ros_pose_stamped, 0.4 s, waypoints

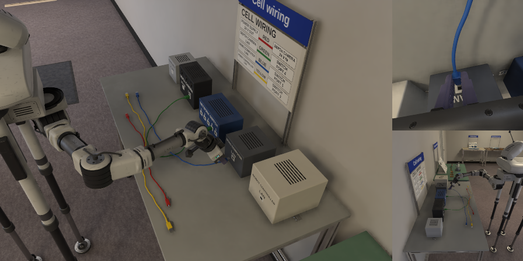R 821 -261 58, 52 0 -85, -1 100 0, 14. Base. Camera 376 -1055 999, 29 70 -66, 92 -38 0
pose: {position: {x: 0.8213, y: -0.2607, z: 0.0583}, orientation: {x: -0.004, y: 0.963, z: -0.001, w: 0.271}}
gripper: {position: 0.0138}
base: {forward: 0.0000, left: 0.0000, turn_left: 0.000}

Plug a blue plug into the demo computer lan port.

pose: {position: {x: 0.8359, y: -0.2624, z: 0.0587}, orientation: {x: -0.005, y: 0.961, z: -0.003, w: 0.275}}
gripper: {position: 0.0000}
